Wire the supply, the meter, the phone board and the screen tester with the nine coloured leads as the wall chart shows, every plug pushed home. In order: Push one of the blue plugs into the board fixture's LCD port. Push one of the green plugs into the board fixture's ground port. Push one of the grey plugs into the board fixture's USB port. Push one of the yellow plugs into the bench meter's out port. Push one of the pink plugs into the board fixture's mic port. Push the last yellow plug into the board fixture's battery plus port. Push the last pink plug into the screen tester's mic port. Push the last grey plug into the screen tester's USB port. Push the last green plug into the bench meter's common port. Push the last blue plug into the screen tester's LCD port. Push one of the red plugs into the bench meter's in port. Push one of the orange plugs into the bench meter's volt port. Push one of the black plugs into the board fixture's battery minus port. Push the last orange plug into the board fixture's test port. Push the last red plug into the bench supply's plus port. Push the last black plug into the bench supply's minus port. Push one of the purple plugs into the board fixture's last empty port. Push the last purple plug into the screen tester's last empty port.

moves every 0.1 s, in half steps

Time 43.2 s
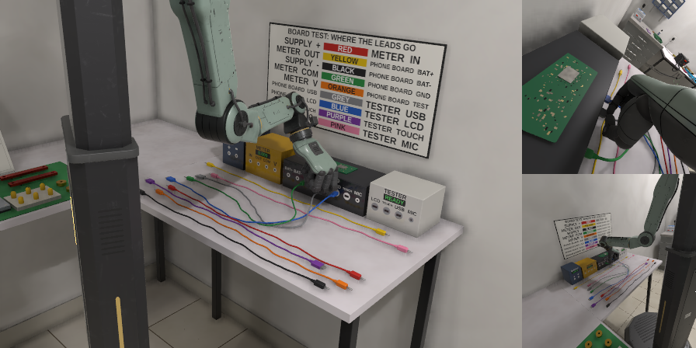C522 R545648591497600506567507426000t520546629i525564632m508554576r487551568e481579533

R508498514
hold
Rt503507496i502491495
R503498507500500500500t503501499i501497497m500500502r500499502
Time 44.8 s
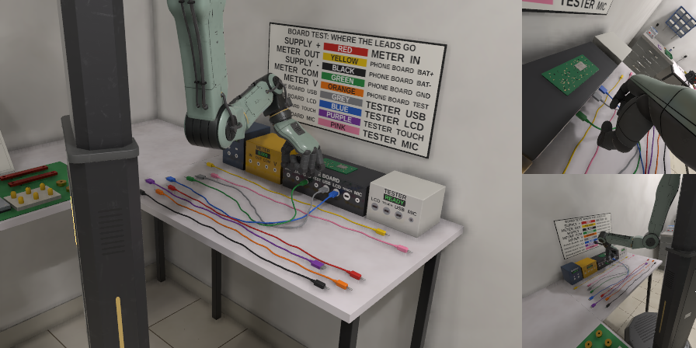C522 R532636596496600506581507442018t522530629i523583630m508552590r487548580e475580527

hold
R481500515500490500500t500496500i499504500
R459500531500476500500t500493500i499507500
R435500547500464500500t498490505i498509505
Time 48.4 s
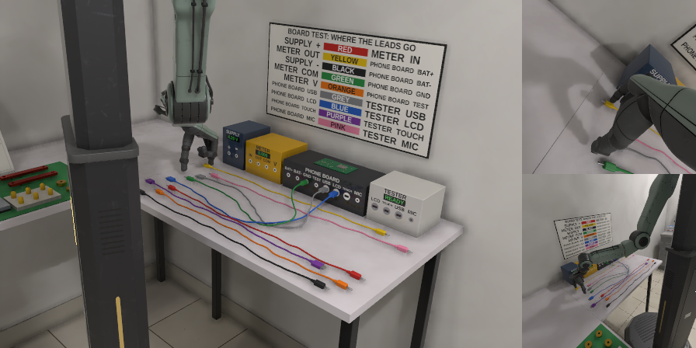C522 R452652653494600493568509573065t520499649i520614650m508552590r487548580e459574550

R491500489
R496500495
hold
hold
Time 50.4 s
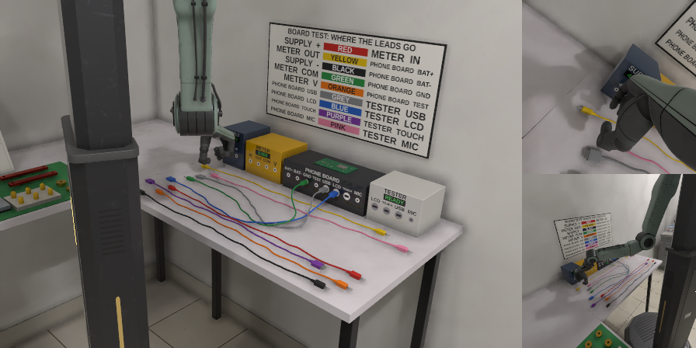C522 R466650652493600504566502575019t522529629i523582630m508552589r487548579e465577540

R511504500t500499500m500501500r500501500
R508502499502500499500t500501500i500501500m500500501r500500501
hold
Ri500500501
Rt500501500
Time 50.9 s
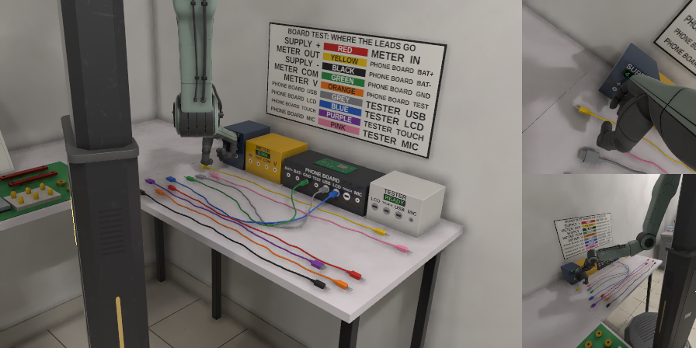C522 R467651651493600505565501576018t522530628i523582631m508553590r487548580e465578539

hold
hold
R488512512500496500500t500501500i500498500
R477526521500492500500t500505500i501495500
R474530520502492499500i501495500
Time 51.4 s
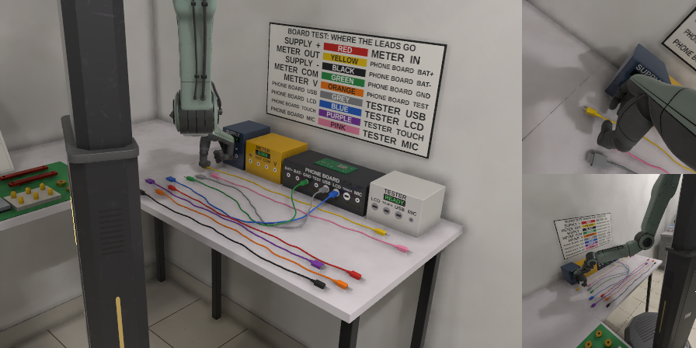C522 R464654654493600505563501578014t522533628i523579631m508553590r487548580e465577542

R481528515502492499500i501495500
R491520509i500495500
R498514501t500501500i500495500
R500508500t499502500i500495500
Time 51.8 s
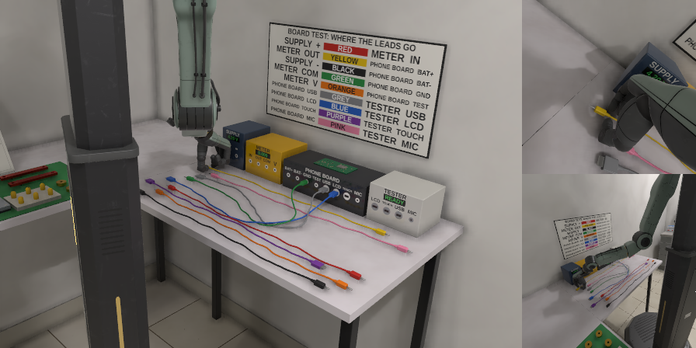C522 R462659656493600505560500580008t522536628i524573631m508553590r487548580e464576545

R500504500t500503500i501495500
Rt500504500i501495500
R500502500t500504500i501495500
Rt500503500i500495500
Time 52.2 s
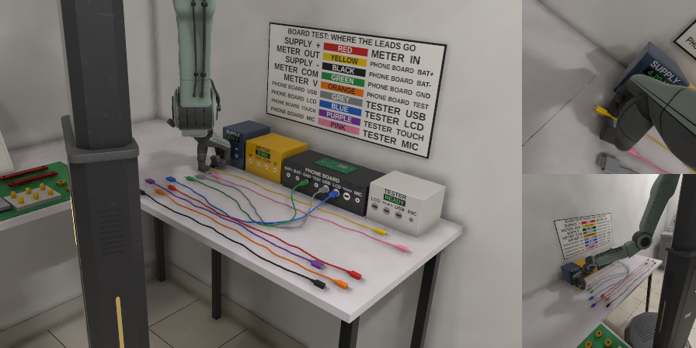C522 R462659656493600506560500580001t522540629i525567631m508553590r487548580e464576545

Rt500504500i500495500
Rt500504500
Rt500505500
Rt500502499i500498499m500500499r500500499
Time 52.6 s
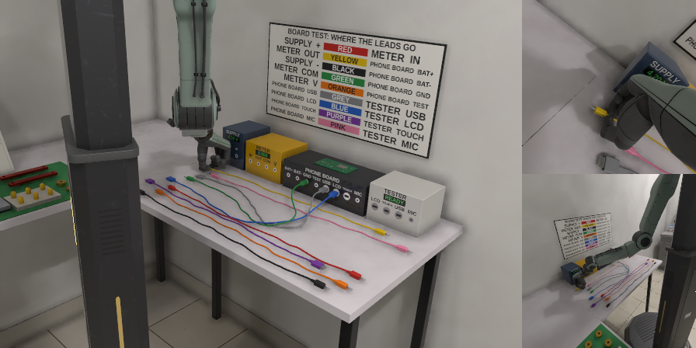C522 R462659656493600506560500580000t522543629i525564631m508552590r487548580e464576545

Rt501504497i501494497m500500497r500500497
Rt501507496i502491495m500499496r500500496
R500496500m500500496r500500496
R501488497m500500496r500500496
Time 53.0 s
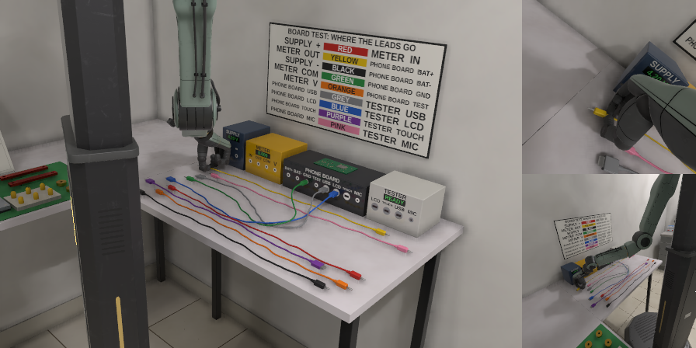C522 R462658656493600505560500580000t522543628i526562630m508552585r487548576e464576545

R498476496502506499500i501494497m500500496r500500497
R497466493502514499500t500504499i500496499m500500496r500500497
R495458485504522500500m500500497r500501497
R495452478504530500500
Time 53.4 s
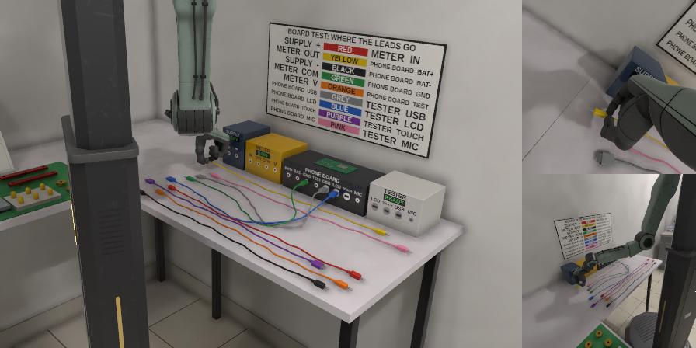C522 R462650653494599509570498571000t522543629i525562631m508552581r487549572e463577542

R503454477504538500500t501505498i501496497r500501500
R512458477503542501500m500500501
R522468477503546503500
R525476478503546503500
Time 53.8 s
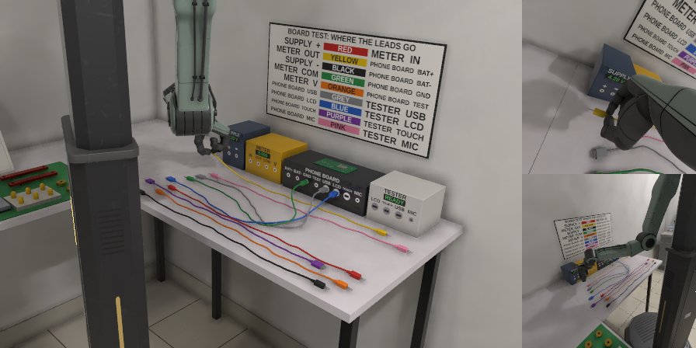C522 R465642649496599515590497544000t522543629i525563631m508552581r487550572e462577540

R527484477503546501500
R530486478503546501500
R530490478503546503500
R529494481503546503500
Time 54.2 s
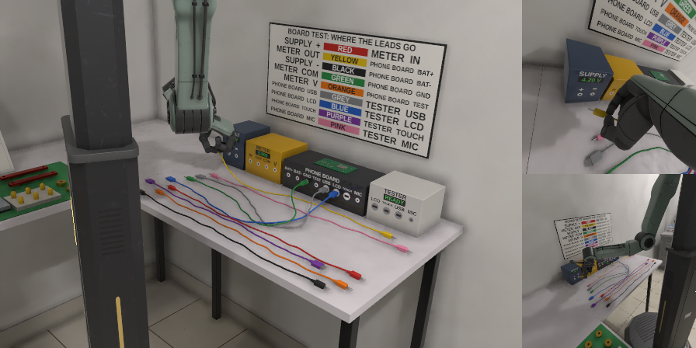C522 R471639644500598519599498511000t522543629i525563631m508552581r487550572e462577542

R529496481503546501500
R530498480502546499500
R529500481503546501500
R528502479503546501500
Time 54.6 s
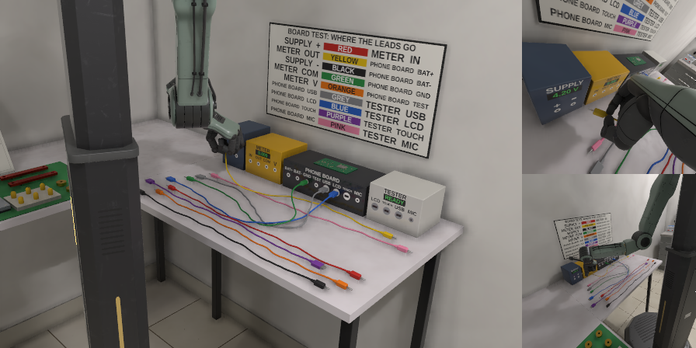C522 R478639640506598521597500476000t522543629i525563631m508552581r487550572e461575547

R528506479504546498500
R528508479504546498500
R527514477504544498500
R526518480504544498500
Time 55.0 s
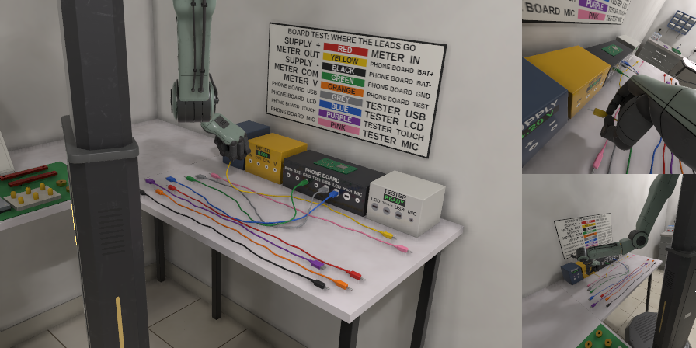C522 R484641635514597521583500444000t522543629i525563631m508552581r487550572e462573552

R522520481501540497500
R519522483501534497500
R516522486502526499500
R513518490502520499500
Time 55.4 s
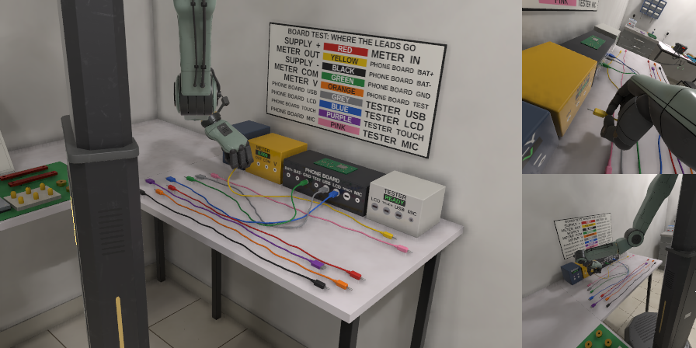C522 R489646631520596518567500426000t522543629i525563631m508552581r487550572e463570558

R510512493500514500500
R505510496500508500500
R501506497500504500500
R501502497500502500500
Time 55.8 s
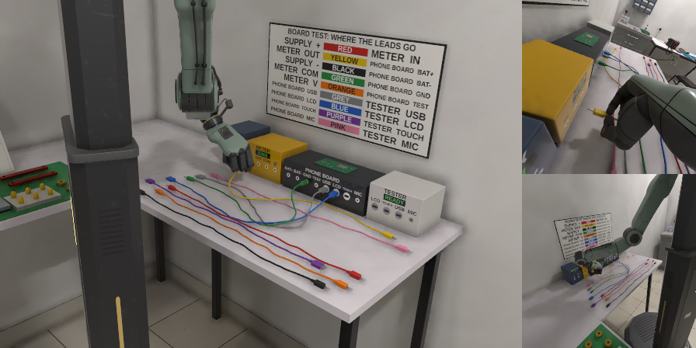C522 R490648630522596517562500422000t522543629i525563631m508552581r487550572e463569560

hold
hold
hold
R508500507494502507500
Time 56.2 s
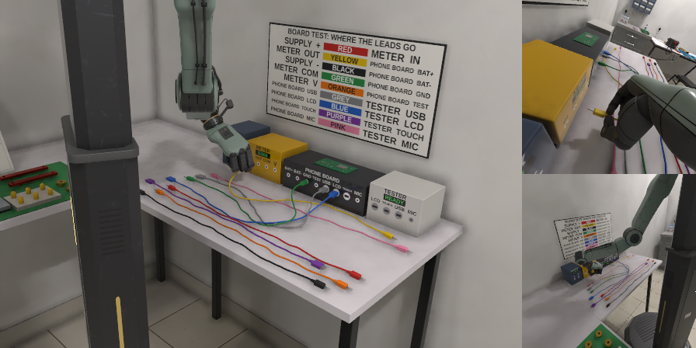C522 R490648630521596517562500421000t522543629i525563631m508552581r487550572e464569560

R515500515489502514500
R516502517489500516500
R515502515490500513500
R511500510494502507500
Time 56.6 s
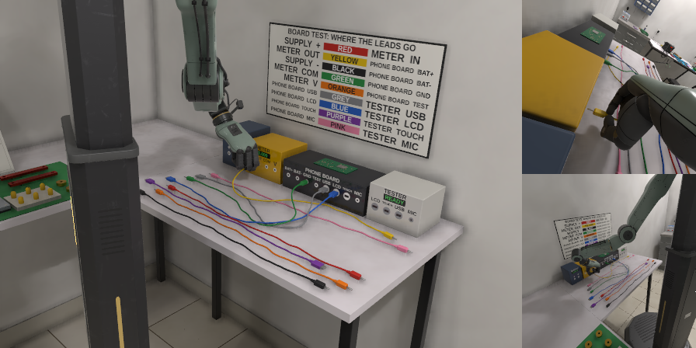C522 R493649633511599509561500421000t522543629i525563631m508552581r487550572e466565568

R508498507
R508498507
R508498507
R509498509
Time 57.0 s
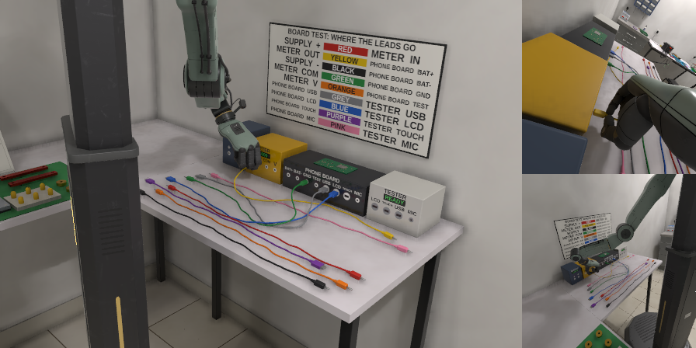C522 R494649635511599508561500421000t522543629i525562631m508552581r487550572e467563571

R509498511
R510498513t502506497i501495497
R509498516i501494497m500501499r500500499
R509498516
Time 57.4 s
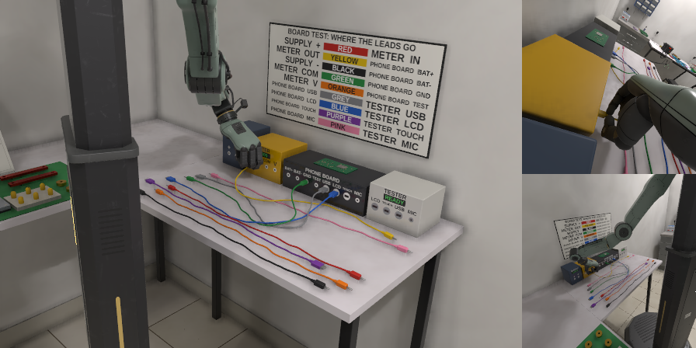C522 R495649636511599508561500421000t521544629i525563631m508553581r487550572e468561574

R513496518t502507497i501493496m500501497r500501498
R513496518
R512496517t502508496i502492495m500500497r500501498
hold
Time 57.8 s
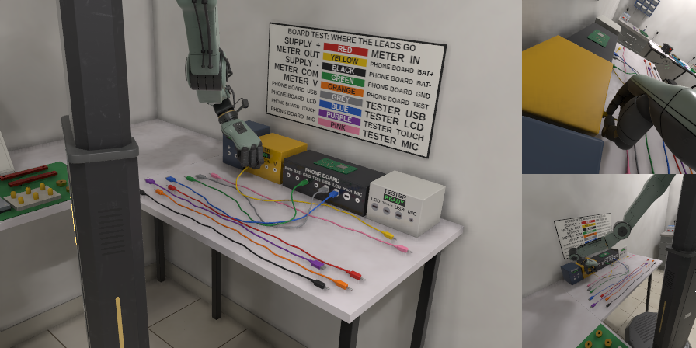C522 R496649637511599508561499421000t521544629i525563631m508554578r487551569e468559576

Rm500500498r500501498
hold
hold
R506498508t502506497i501494496m500500501
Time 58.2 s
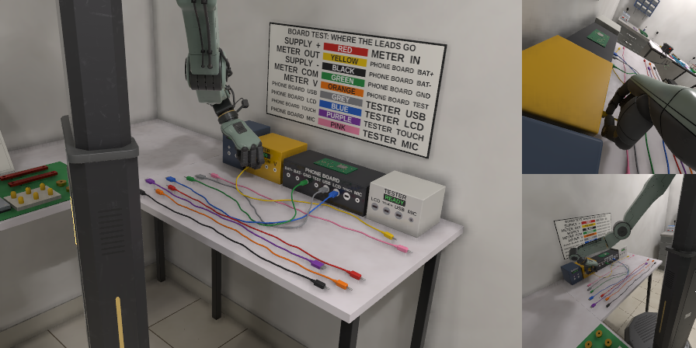C522 R496649637511599508561499420000t521544629i526563631m508554576r487552568e468559576

R500500500500500500500t501498499i499504498m500499505r500498505
R498500496t501489501i498515499m500500507r500497509
R497496493t501488499i498518500m500500507r500499508
R495480489502498499500t501487500i498514501m500500508r500499507
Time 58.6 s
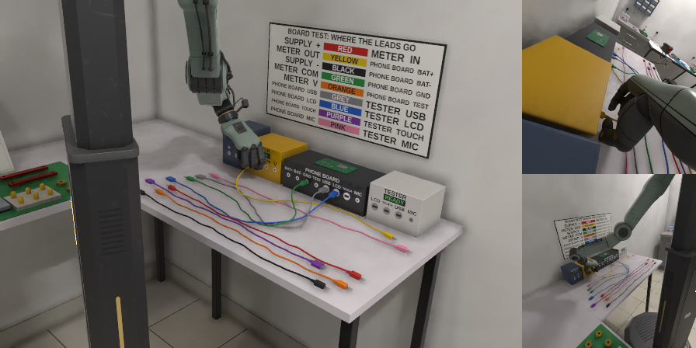C522 R496648636511599508561499420013t522534628i524579630m508553584r487550576e468561574

R498462486t500493500
R507458477504498500500t500497500i499502500m500500504
R525464463507502501500
R539470450506506499500t500501500
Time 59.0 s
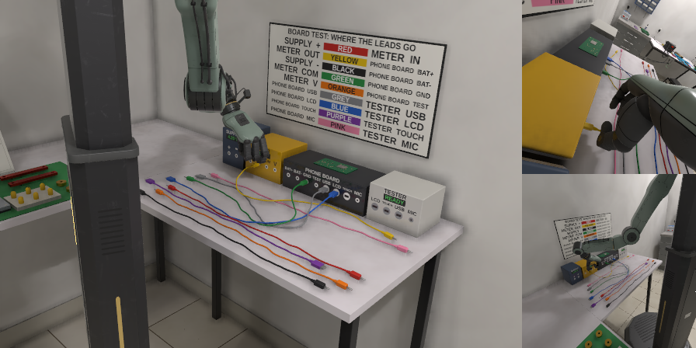C522 R499639630511599512560503420019t522529628i523582630m508553589r487549580e469569562

R546474442508508499500
R562486428509514500500
R579496412509522500500
R588502403508528499500
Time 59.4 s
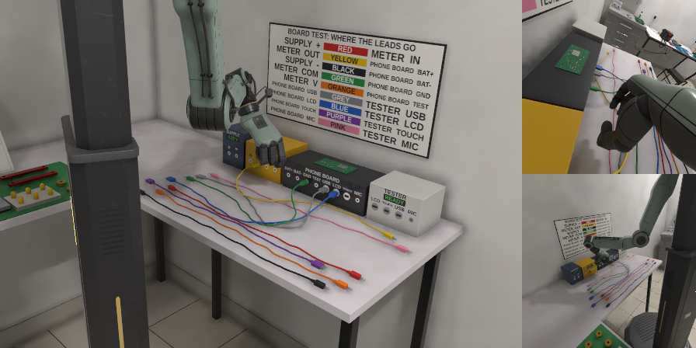C522 R514636614512598518550510414018t522530629i523582630m508553589r487549580e473576545

R588502403506532499500
R587502406506534499500
R586502404504536498500
R586502404504538498500
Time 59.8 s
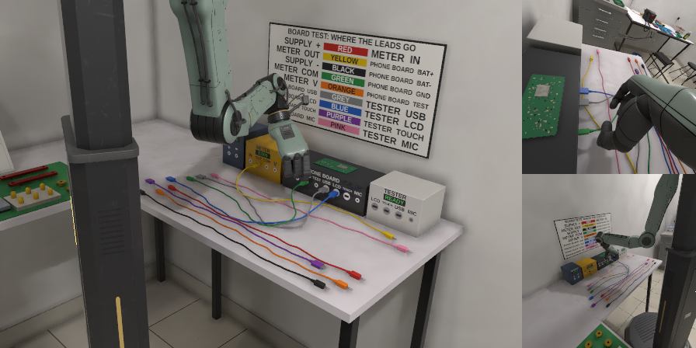C522 R533637593516597519526514404018t522530629i523582630m508553589r487549580e477579533

R586500404504538498500
R586500404502540499500
R586502404500542500500
R587506406500542500500
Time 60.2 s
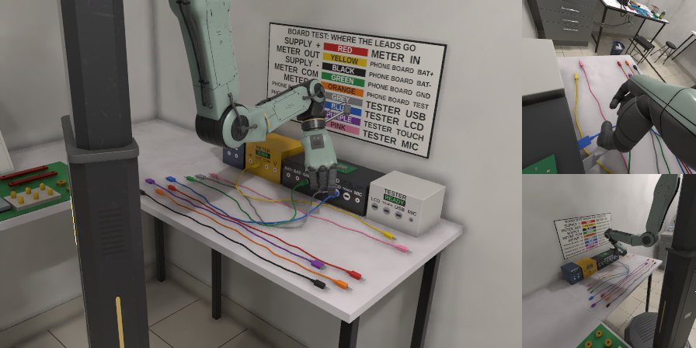C522 R553637572520597516496517402018t522530629i523582630m508553589r487549580e481579528

R585510407501544502500
R583516410497548503500
R581520416496550506500
R572524426495550509500
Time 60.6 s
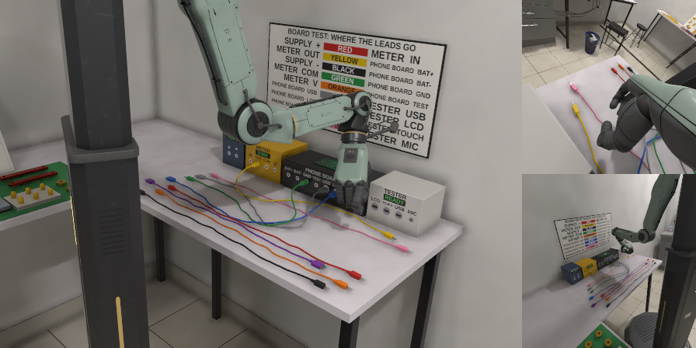C522 R571641552520598508460516410018t522530629i523582630m508553589r487549580e494577530

R560528438494546511500
R549528452494540511500
R538528463496534511500
R527524472499524507500
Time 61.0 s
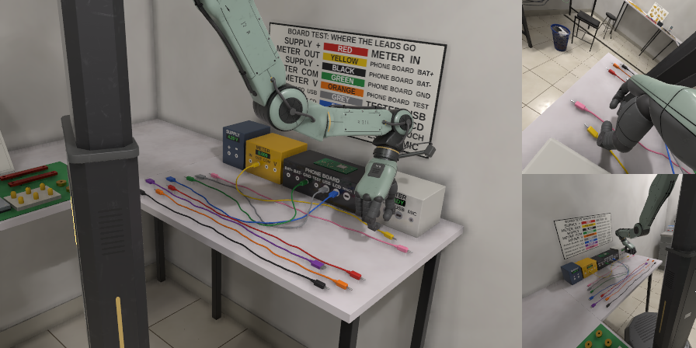C522 R580648542513599500435508425018t522530629i523582630m508553589r487549580e512569533

R520520480500516504500
R512512488499510503500
R505504496
R502502499
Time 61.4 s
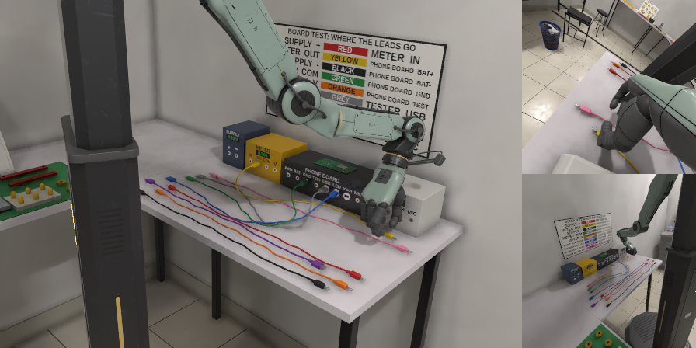C522 R583650540511599499430507429018t522530629i523582630m508553589r487549580e519565534

hold
hold
R512514488498502501500t500501500i500499500
R523526479t500504500i500496500
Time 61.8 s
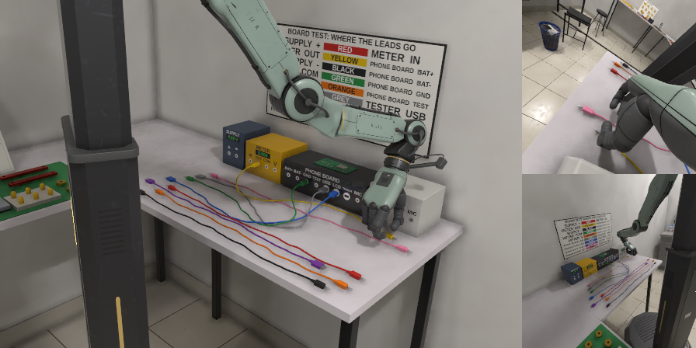C522 R584653538511599498430506429017t522531629i523582630m508553589r487549580e521564534

R524528480497502503500t500505500i501495500
R519526485i501495500
R511518491498502501500i501495500
R503514497t500502500i500495500
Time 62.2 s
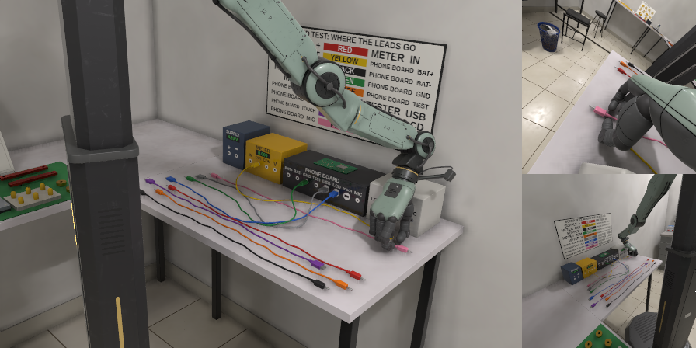C522 R588658535509600496429504430009t522535629i524575630m508553589r487549580e532556536

R500508500t500502500i500495500
R501504502t500503500i500495500
Rt500503500i501495500
R500502500t500503500i501495500
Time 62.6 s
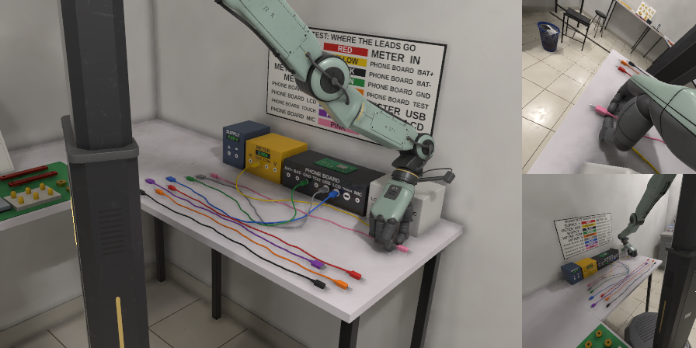C522 R588659535509600496429504430003t523539629i525569630m508553589r487549580e535553537

Rt500503500i501495500
Rt500504500i500495500
Rt500504500i500496500
Rt500505500
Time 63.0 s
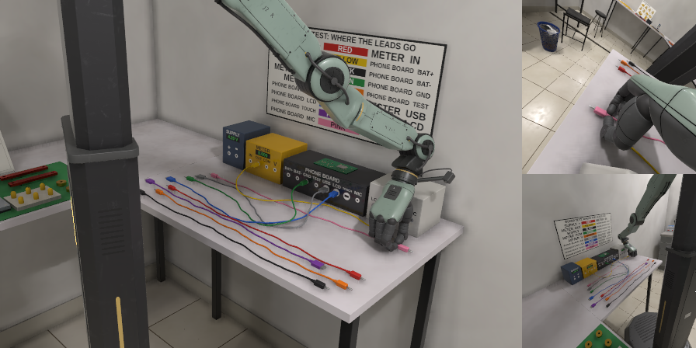C522 R588659535509600496429504430000t522542629i525564631m508553589r487549580e535553537

Rt500501499i500499499
Rt500505498i501495498m500500498r500500498
Rt501507496i502492496m500499496r500500496
R502496499t501508496
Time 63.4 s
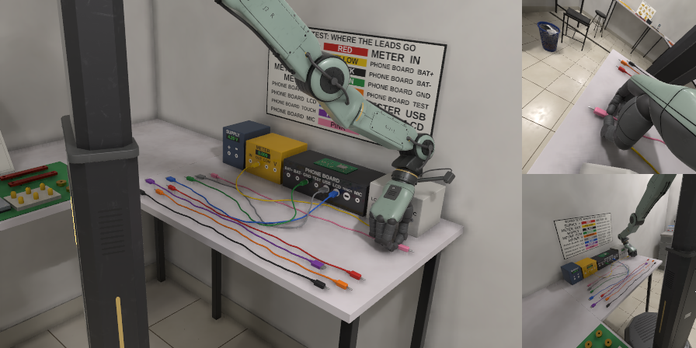C522 R588659535509600496429504430000t522544629i526563630m508552587r487549577e535553537

R502490499i501493496m500500496r500500496
R499484498500496500500t500505498i500495498m500500496r500500497
R497478497499492498500t500504498i500496498m500500496r500500497
R495474498499488498500m500500497r500501498
